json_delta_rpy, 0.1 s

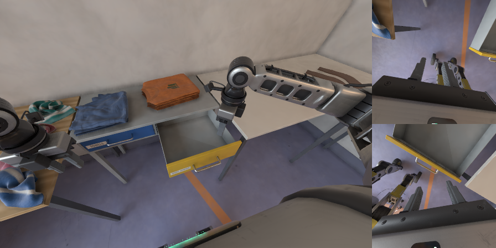R 372 -247 981, 0 0 -100, 72 -70 0, 59. L 366 259 982, 1 0 -100, -1 -100 0, 40. Base. Head -17 49. Camera 115 -23 1347, 63 -19 -75, -29 -96 0

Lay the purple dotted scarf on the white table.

{"base": {"forward": 0.0, "left": 0.0, "turn_left": -1.6}}
